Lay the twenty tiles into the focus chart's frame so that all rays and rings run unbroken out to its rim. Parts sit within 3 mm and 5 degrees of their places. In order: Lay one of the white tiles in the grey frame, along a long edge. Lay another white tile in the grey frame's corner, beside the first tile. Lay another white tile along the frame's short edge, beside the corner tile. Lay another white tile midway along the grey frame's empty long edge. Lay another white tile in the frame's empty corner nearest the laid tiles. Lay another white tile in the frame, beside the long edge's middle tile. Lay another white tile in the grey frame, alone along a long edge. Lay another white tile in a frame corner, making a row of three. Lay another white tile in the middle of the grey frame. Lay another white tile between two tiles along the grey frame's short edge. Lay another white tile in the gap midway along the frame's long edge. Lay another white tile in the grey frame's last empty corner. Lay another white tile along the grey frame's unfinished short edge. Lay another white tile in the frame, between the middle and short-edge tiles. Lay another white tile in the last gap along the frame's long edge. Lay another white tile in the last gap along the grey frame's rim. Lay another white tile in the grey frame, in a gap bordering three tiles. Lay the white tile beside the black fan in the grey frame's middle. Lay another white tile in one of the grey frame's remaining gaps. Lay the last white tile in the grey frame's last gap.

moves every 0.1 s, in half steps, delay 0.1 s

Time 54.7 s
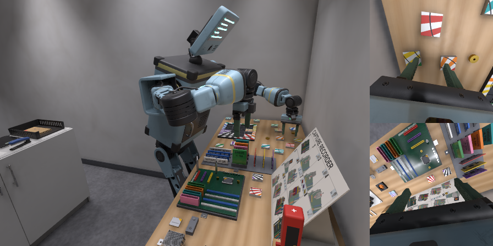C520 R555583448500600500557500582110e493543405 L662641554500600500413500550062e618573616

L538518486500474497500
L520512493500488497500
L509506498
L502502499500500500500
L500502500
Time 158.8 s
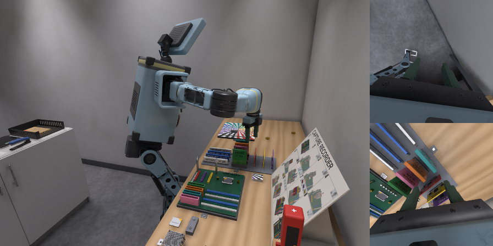C520 R583618495501600500572499570062e529551440 L478634696500600499592500539054e414539708

R485522377498456501500
R487544383498458501500
R488566393500464500500
R489578407500468500500
R491580437499478498500
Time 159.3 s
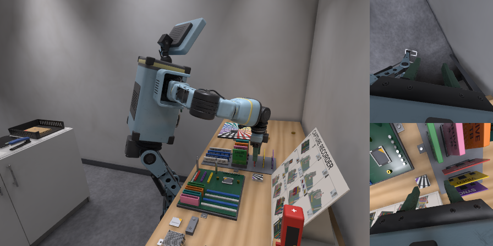C520 R579629467500600500545499589062e515549433 L478634697500600499592500539054e414539708

R496572467499488498500
R500550487
R500528497
R500512500500500500500
hold
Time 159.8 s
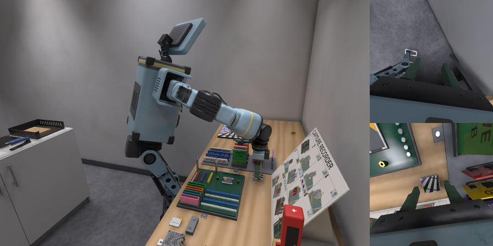C520 R578643460501600500537500593062e516550434 L478634697500600499592501539054e414539708

hold
R500506500
R499514498
R499518498
R500516500
R500510500
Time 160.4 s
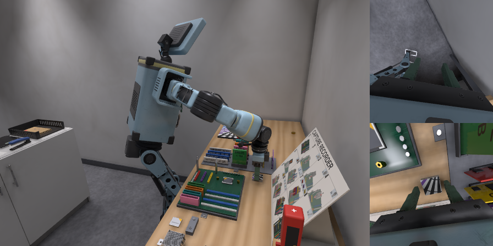C520 R578646459501600500537500593062e517551434 L478634697500600499592501539054e414539708

R502504499500500500475
hold
hold
hold
hold
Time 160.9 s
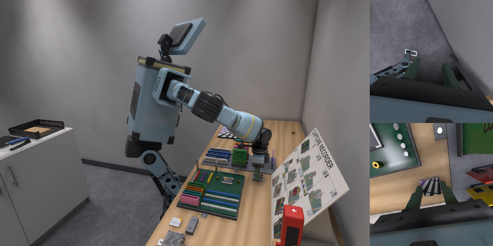C520 R578647459500600500537500593046e517552434 L478634696500600499592501539054e414539708

R500490500
R500476503
R501450510500502500500
R500426518500504500500
R501404533500510500500
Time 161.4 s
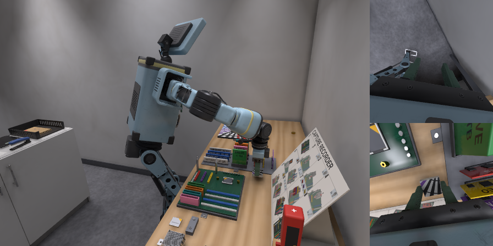C520 R578639461501600500538500593046e515550433 L478634696500600499592501539054e414539708

R503394550500516500500
R502406571498524501500
R502428590500530503500
R503462610501534502500
R504490622500540500500
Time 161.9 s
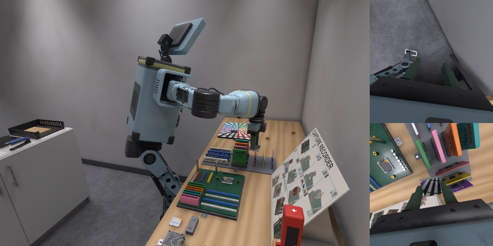C520 R579615480501600500557500583046e516548433 L478634697500600499592501539054e414539708

R503500628500542500500e586510546
R505500630500542500500e588508554
R507498635500546500500e594510568
R502504632500544500500e589512574
R504514625502542499500
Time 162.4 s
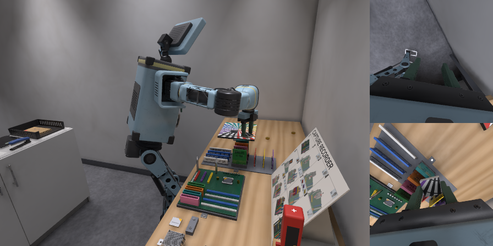C520 R580615515500600499584500554046e538552447 L478634697500600499592501539054e414539708

R504524622502542499500
R504534622500540500500
R504542622500540500500
R502544621502540499500
R504544620502540499500
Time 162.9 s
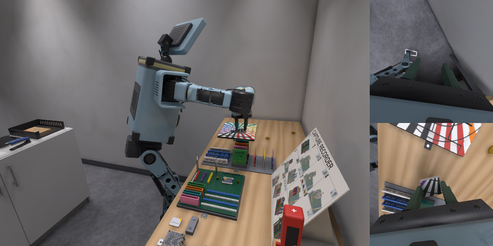C520 R581624550500600500598500518046e559559473 L478634697500600499592501539054e414539708

R504544620502540499500e531530615
R502546621502540499500e521528618
R505544621500540497500
R504544617500538497500
R504538598502532499500
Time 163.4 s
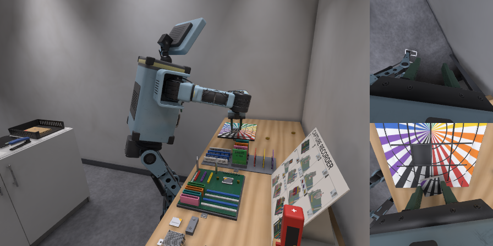C520 R582636584500600500598499480046e566568506 L478634697500600500592501539054e414539708

R505528574502526499500
R503518544502516499500
R502512524500508500500
hold
hold
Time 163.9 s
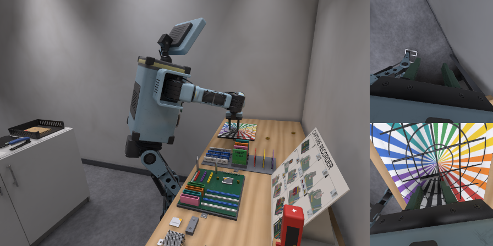C520 R582642599500600500593500463046e564573525 L478634696500600499592501539054e414539708

R502500499
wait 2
R500506500502502499500
R501512502
R501512502
R498510501
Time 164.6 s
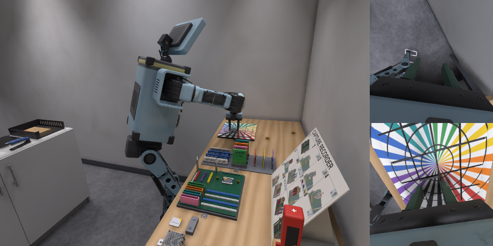C520 R582643599501600500593499462046e563574525 L478634697500600499592501539054e414539708

R500508500
R500504500500500500510
R500500500500500500508
hold
hold
